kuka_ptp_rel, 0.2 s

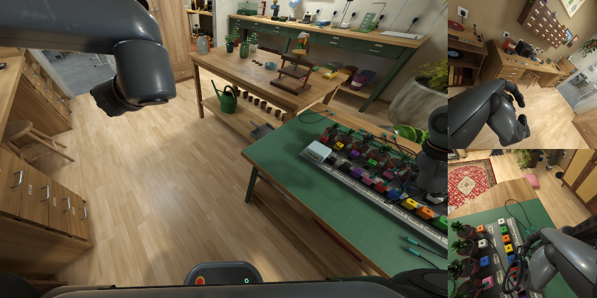R joints 25 137 -50 111 -71 71 12, 341 -559 157, 45 -42 -79, -86 4 -51, 0, tips 16 36 107, 25 57 109, 6 45 64, -14 43 56. L joints 138 75 -112 123 -107 104 21, 507 242 344, 90 19 -40, 31 -91 27, 5, tips 17 -31 108, 25 -61 109, 6 -44 75, -13 -40 66. Torso joints 513. Base. Head -1 47. Camera 129 -2 527, 68 -2 -74, -3 -100 0

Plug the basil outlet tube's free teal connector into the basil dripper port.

R: PTP_REL {A1 -0.96, A2 0.07, A3 1.19, A4 0.92, A5 -7.22, A6 -0.04, A7 -0.16}
R: SET_thumb({thumb_x -0.1, thumb_y 2.0, thumb_z -1.0})
R: SET_index({index_x 0.0, index_y -2.0, index_z -1.0})
L: GRIP(4.4)
